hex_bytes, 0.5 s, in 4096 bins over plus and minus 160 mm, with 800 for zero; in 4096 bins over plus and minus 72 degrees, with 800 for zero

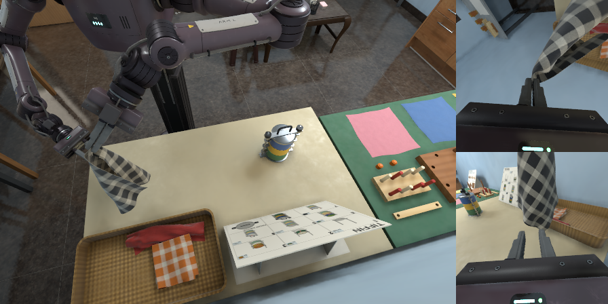R -456 662 367, 84 24 -49, -51 0 -86, 24. L -306 422 264, -58 52 -63, 78 58 -24, 2. Base. Camera 844, 1 86 51, 100 -1 0

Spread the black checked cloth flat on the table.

82A83383085C8077EEC7681C8367B984491A968FFF800800800
